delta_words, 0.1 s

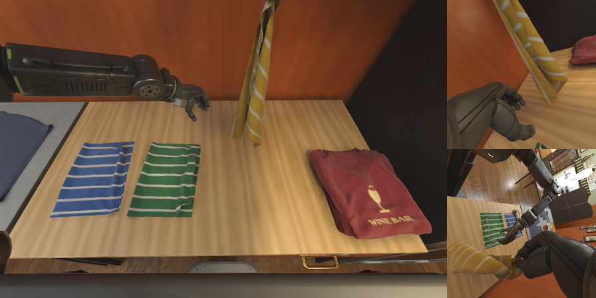R 97 119 461, 0 91 40, -90 17 -40, 0, tips 13 40 102, 18 47 105, 3 46 104, -11 42 103, -23 43 92. L -73 403 422, 16 99 -2, -57 7 -82, 37, tips 12 -14 105, 18 -64 105, 3 -64 105, -11 -65 102, -23 -67 92. Base. Head 0 54. Camera 1479, 0 82 58, 100 0 0

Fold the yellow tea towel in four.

R right 0t507532476i497477488m501489494r500500500l500500500 L right 4 down 31 away 12 tipnear 6 ccw 4 tipright 8 open 3t500501500i500498500m501499500r500498500l500499500 B500500500 E500500
